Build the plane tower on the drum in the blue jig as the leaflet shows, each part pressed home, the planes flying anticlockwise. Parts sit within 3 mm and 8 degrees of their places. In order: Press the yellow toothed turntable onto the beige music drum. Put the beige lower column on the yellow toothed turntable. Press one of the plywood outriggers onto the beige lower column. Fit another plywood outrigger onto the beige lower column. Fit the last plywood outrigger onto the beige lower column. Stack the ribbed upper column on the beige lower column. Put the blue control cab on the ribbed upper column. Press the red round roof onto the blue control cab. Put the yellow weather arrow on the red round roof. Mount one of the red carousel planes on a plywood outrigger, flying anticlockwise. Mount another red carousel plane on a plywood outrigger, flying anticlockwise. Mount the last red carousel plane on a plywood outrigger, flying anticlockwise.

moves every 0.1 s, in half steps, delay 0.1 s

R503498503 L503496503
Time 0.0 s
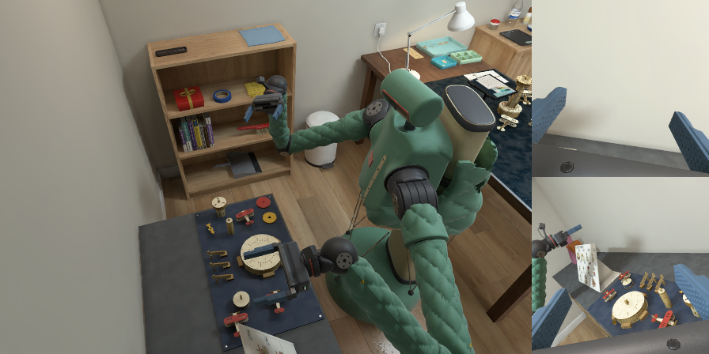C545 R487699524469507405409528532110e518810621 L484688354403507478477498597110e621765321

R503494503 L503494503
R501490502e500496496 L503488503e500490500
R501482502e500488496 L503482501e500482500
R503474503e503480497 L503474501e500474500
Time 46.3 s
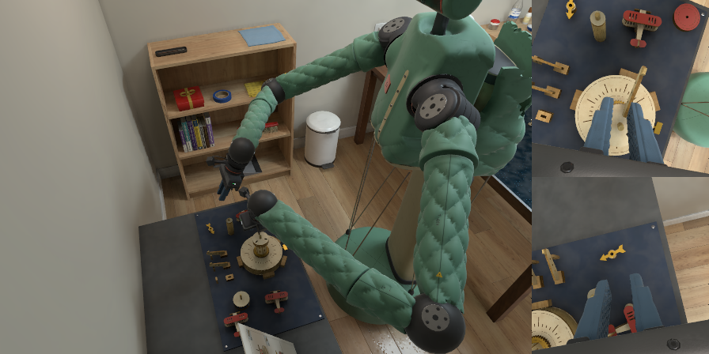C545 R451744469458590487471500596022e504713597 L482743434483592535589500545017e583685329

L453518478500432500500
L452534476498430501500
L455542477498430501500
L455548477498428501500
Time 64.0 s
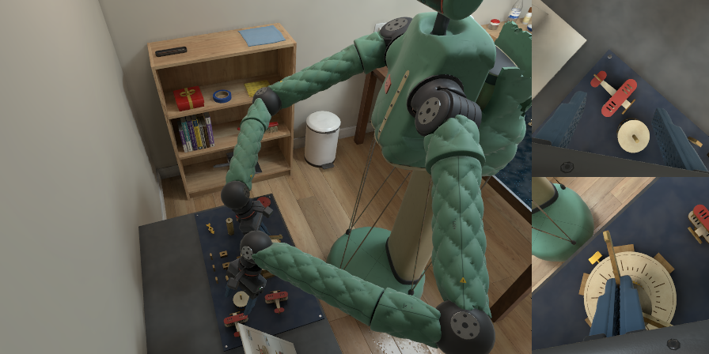C545 R494752428543590490477500403003e496700558 L471754370470591470428500570071e596686325

R504522500
R501498502500500500500
R501496502
hold
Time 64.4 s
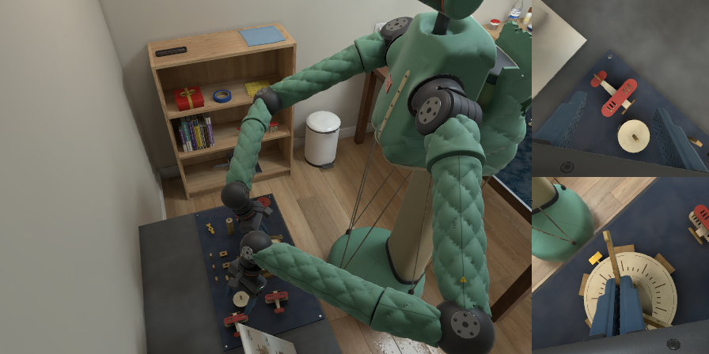C545 R494753428543589490477500403003e497700557 L471754370470591470428500570071e596686326

hold
hold
hold
R501496502499500503514
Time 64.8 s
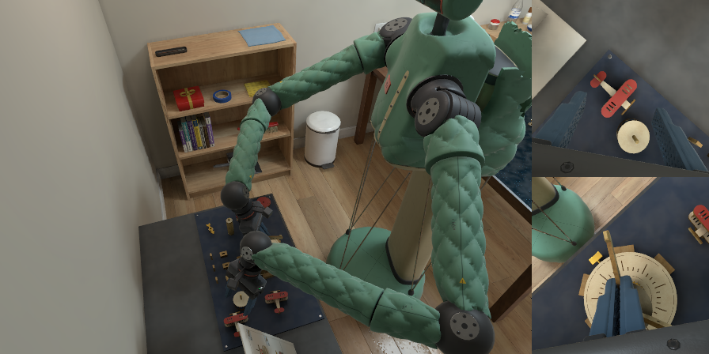C545 R494753428544589490477500403003e497700558 L471754370470591470428500570071e596686325

hold
R501496502501500502500
R503496503
hold
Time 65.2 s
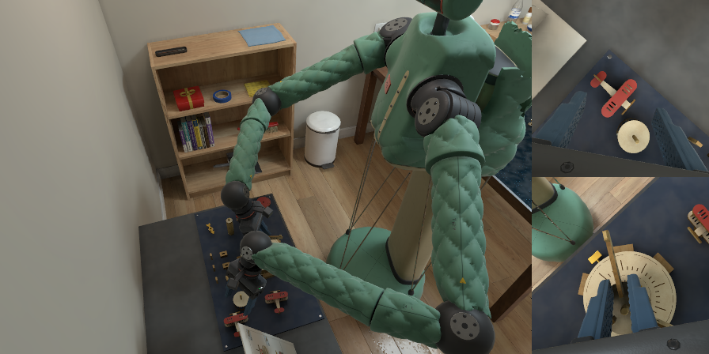C545 R494752428543590490477500403017e496700558 L471754370470591470428500570071e596686325

R503490503
R501480504500502500504
R495462508500512500500
R484440515500524500505
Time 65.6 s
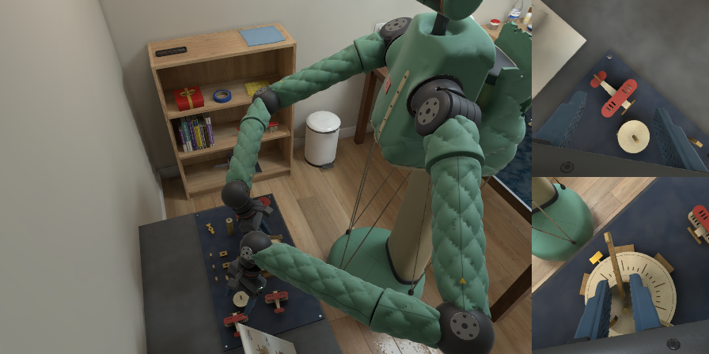C545 R494751428543590490477500403021e496699558 L471754370470591470428500570071e596686325

R469432520498540501500
R455440522497554499504
R440466521499562498500
R427492515499568498503
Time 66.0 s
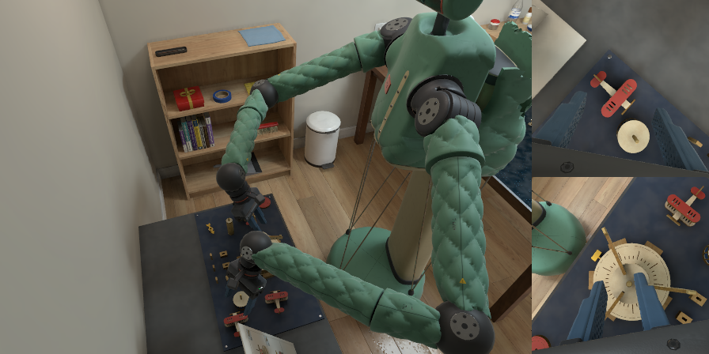C545 R488739431538590479452499412030e494695567 L471754370470591470428500570071e596686325

R424516510497568499500
R420528514497572499504
R430532523497570499500
R439534536497572499500
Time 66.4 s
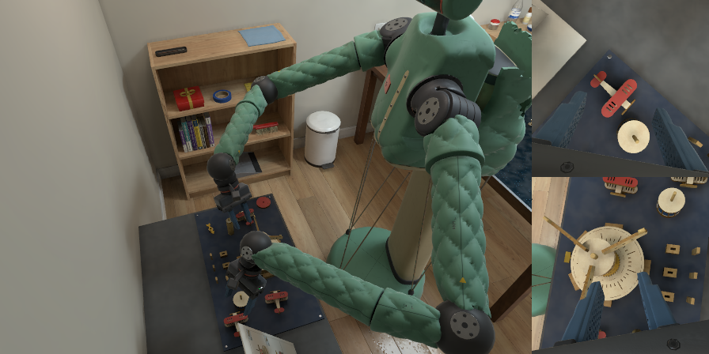C545 R472741433525589462417500444037e494697576 L471754370470591470428500570071e596686325

R454532554496572501500e520538557
R466532569496570501504e524538568
R474530572498564501500e523532566
R480528566498558501500
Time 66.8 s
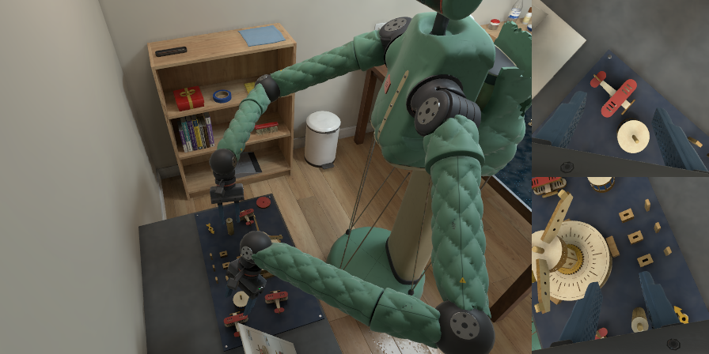C545 R461749444503588453400500492041e498704590 L471754370470591470428500570071e596685325

R485522551498546501500
R490514536498532501500
R496506519500518500500
R499500509
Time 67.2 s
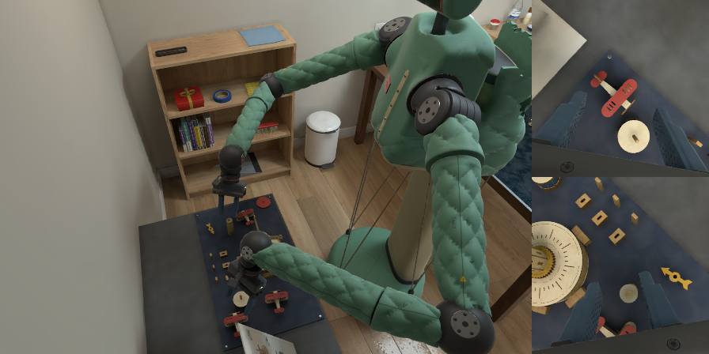C545 R457754454488588453403500525041e502708601 L471754370470591470428500569071e597685325

hold
hold
R503498503
R503510503
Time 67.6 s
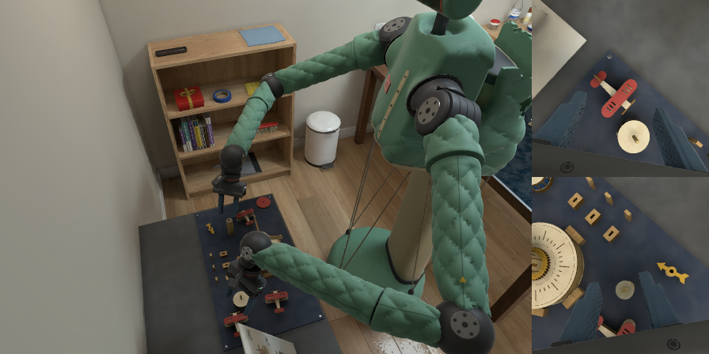C545 R457754455486588454404500528041e502709601 L471754370470591470428500570071e596686325

R503524503
R503546501
R501562502
R501564502
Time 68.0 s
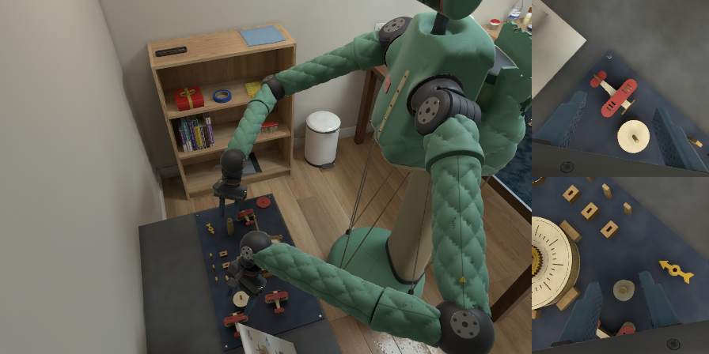C545 R457761455487588454404500528041e504711601 L471754370470591470428500570071e596686325

R501552504
R503532503
R503516501
hold
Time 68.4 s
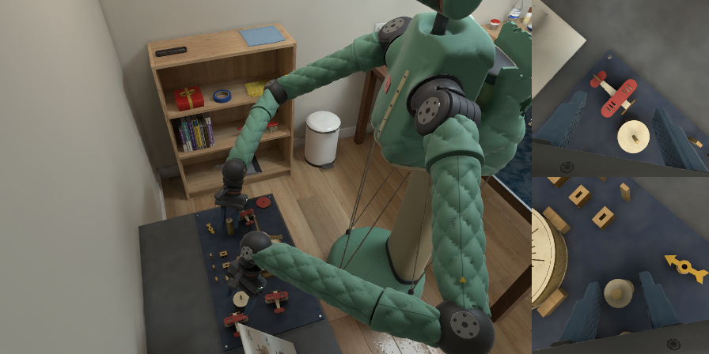C545 R457771455487588454404500528041e506716600 L471754370470591470428500570071e596686325

hold
R501496504500500500460
hold
hold
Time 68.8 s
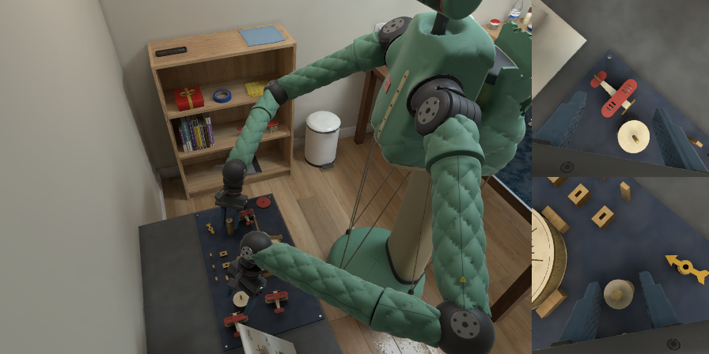C545 R457772455487588454404500528040e506716600 L471754370470591470428500570071e596686325

hold
hold
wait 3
R503488501
R504476500
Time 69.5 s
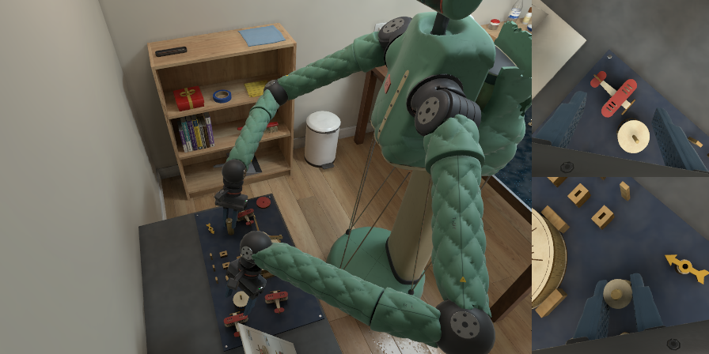C545 R457772455487588454404500528022e506716600 L471754370470591470428500570071e596686325

R507452497
R513430491500502500500
R523408481500506500500
R536396471500508500500
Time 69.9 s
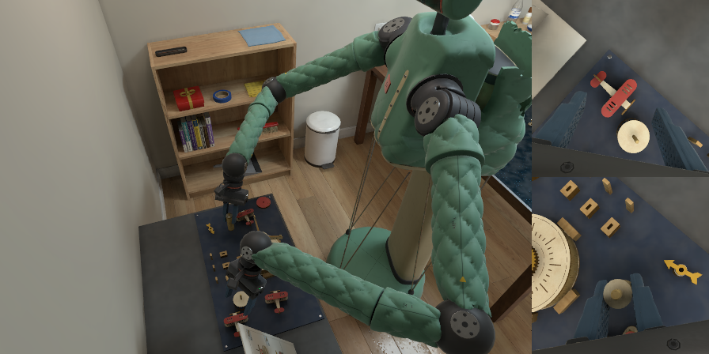C545 R459761454486588454404500529022e505713600 L471754370470591470428500570071e596685325

R547392460500510500500
R557400452500510500500
R568410442500514500500
R574420437500516500500
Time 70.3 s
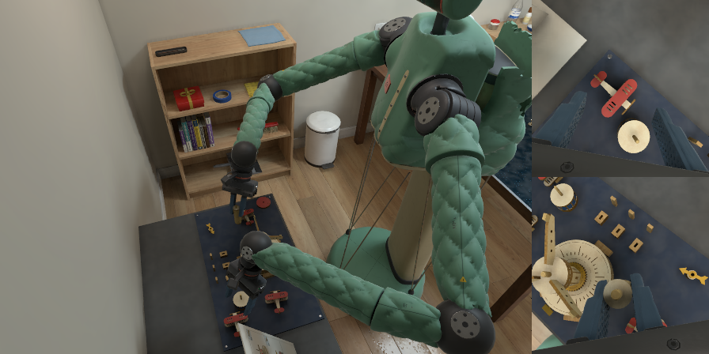C545 R468741445483588455407500536022e500707595 L471754370470591470428500570071e596685325

R577430434500516500500
R571440438500514500500
R556468451500512500500
R541500467500508500500
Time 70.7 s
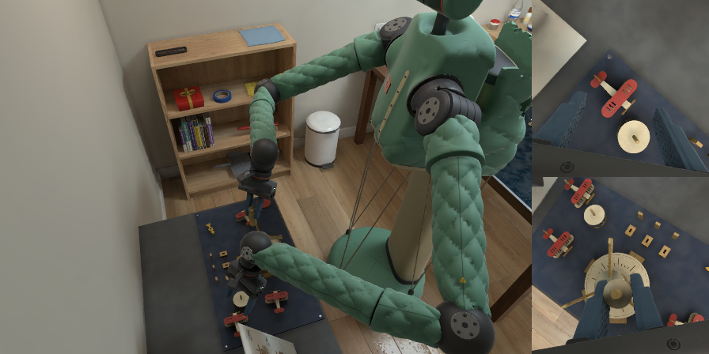C545 R483728432478588458411500546022e497704581 L471754370470591470428500570071e596686325

R524532484
R512544493498502501500
R504542500
R503526503
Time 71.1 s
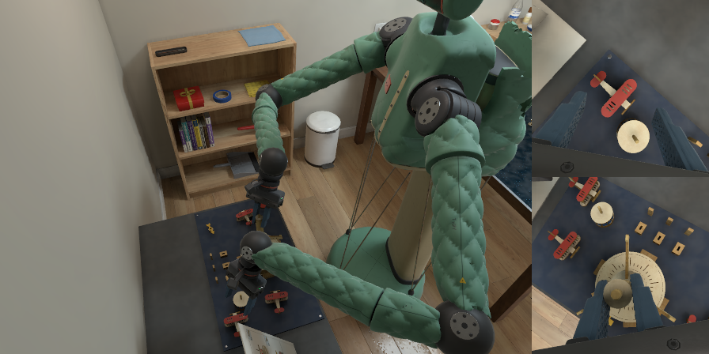C545 R487734428477588458413500549022e499707575 L471754370470591470428500570071e596686325

R503512503
R503502501
hold
hold
hold
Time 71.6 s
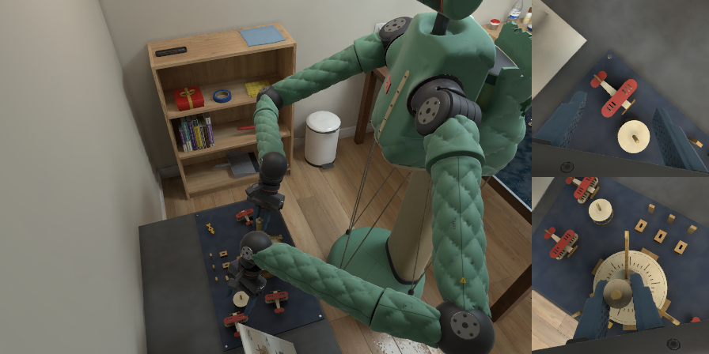C545 R487737428476588458413500549022e500709576 L471754370470591470428500570071e596686325

R501500502
R501502502
R503506501
R503506501
R503508501
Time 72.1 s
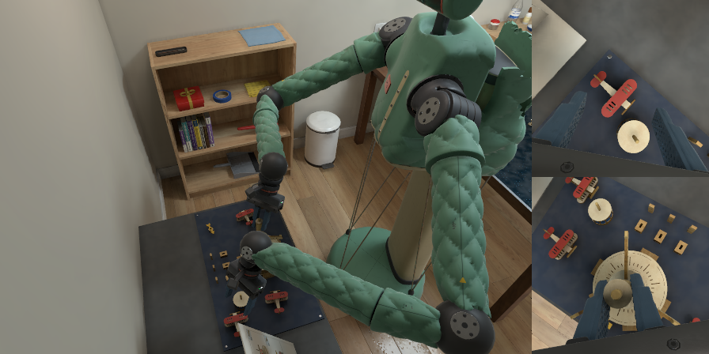C545 R487738428477588458413500549022e500709576 L471754370470591470428500570071e596686325

R501508502
R501510502
R501508502
R503508501
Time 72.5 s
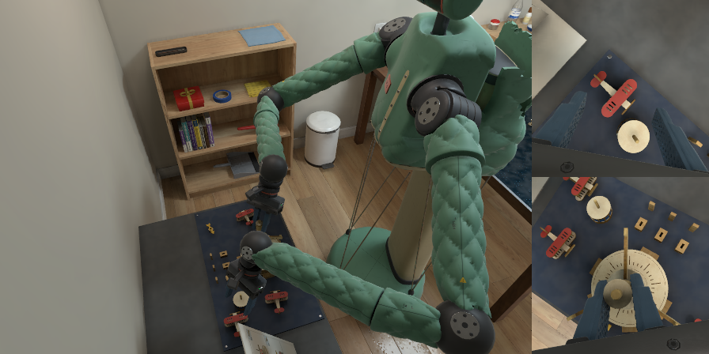C545 R487741428477588458413500549022e500710576 L471754370470591470428500570071e596686325

R503508501
R503508501
R501510502
R500516500
